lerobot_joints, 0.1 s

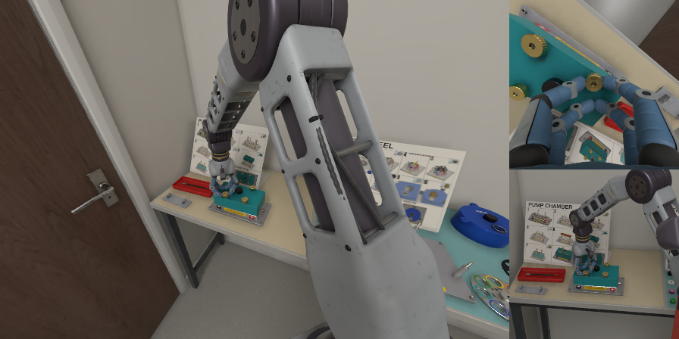R joints -11 32 100 0 48 -74, 838 109 99, 1 0 -100, 8 100 0, 20, tips 18 -18 146, 18 18 146, -18 6 143, -18 -6 143. Torso joints 410. Base. Head -18 33. Camera 297 162 541, 80 -26 -54, -31 -95 0
{"j1.pos": -11.1, "j2.pos": 31.7, "j3.pos": 99.8, "j4.pos": -0.3, "j5.pos": 48.2, "j6.pos": -73.9, "grip.pos": 16, "thumb_x.pos": 18.0, "thumb_y.pos": -17.9, "thumb_z.pos": 146.4, "index_x.pos": 18.4, "index_y.pos": 18.1, "index_z.pos": 146.2, "middle_x.pos": -18.4, "middle_y.pos": 6.2, "middle_z.pos": 142.9, "ring_x.pos": -18.4, "ring_y.pos": -6.4, "ring_z.pos": 142.9, "t1.pos": 409.6, "forward.pos": 0.0, "left.pos": 0.0, "turn_left.pos": 0.0, "pan.pos": -18.3, "tilt.pos": 32.9}

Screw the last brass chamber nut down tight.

{"j1.pos": -11.0, "j2.pos": 31.5, "j3.pos": 99.9, "j4.pos": -0.3, "j5.pos": 48.2, "j6.pos": -69.1, "grip.pos": 16, "thumb_x.pos": 18.0, "thumb_y.pos": -18.9, "thumb_z.pos": 146.4, "index_x.pos": 18.4, "index_y.pos": 19.1, "index_z.pos": 146.2, "middle_x.pos": -18.4, "middle_y.pos": 7.2, "middle_z.pos": 142.9, "ring_x.pos": -18.4, "ring_y.pos": -7.4, "ring_z.pos": 142.9, "t1.pos": 409.6, "forward.pos": 0.0, "left.pos": -0.1, "turn_left.pos": 0.0, "pan.pos": -18.1, "tilt.pos": 32.9}
